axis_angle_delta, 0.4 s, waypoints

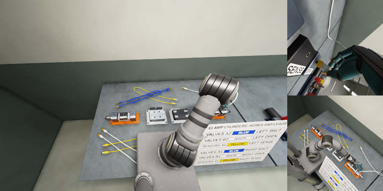R 317 -442 958, -46 -79 -41, 87 -50 0, 4, tips 12 30 105, 20 48 104, 5 45 107. Base. Camera 12 154 1543, 59 -3 -81, -6 -100 0

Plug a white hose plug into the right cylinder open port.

position: -0.2 0.0 -1.0; rotation: 0.02 -0.98 -0.19 0.3; gripper: 0.0; thumb: 0.2 1.0 -0.3; index: 0.0 -0.1 0.0; middle: 0.0 -0.7 -0.3
base: 0.0 0.0 0.0
